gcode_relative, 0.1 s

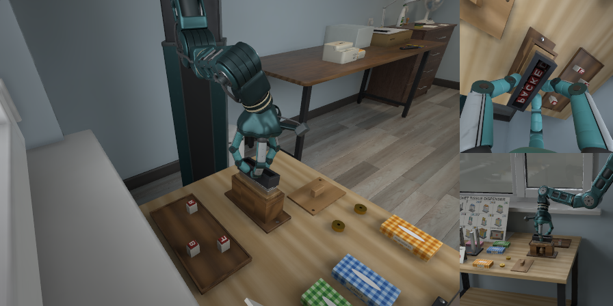R 449 232 115, 14 -9 -99, 65 -75 16, 30, tips 0 -37 153, 14 8 147, -14 8 147. Base. Camera 943 224 470, -85 -8 -53, -8 100 -2

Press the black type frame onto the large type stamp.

G91 G1 X2.2 Y-0.4 Z-1.0 A0.0 B0.0 C0.0 S14.6
